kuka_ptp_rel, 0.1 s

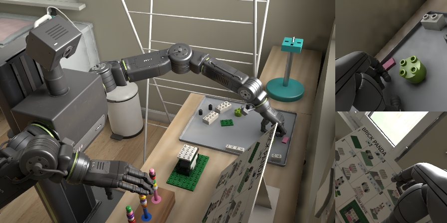R joints 147 78 -111 115 101 -62 17, 470 -280 286, 31 14 -94, 85 40 34, 81, tips 13 -10 103, 18 89 104, 3 90 105, -11 90 102, -24 88 86. L joints 100 39 -117 58 100 -38 11, 710 313 5, 4 0 -100, -99 14 -4, 14, tips 14 -21 91, 14 -58 92, 5 -36 63, -8 -34 56, -18 -33 50. Torso joints 507. Base. Camera 771 -652 854, -36 70 -61, 91 40 -8

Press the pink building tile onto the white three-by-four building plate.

L: PTP_REL {A1 0.10, A2 0.24, A3 -0.06, A4 0.38, A5 -0.21, A6 0.04, A7 0.21}
L: GRIP(14.6)
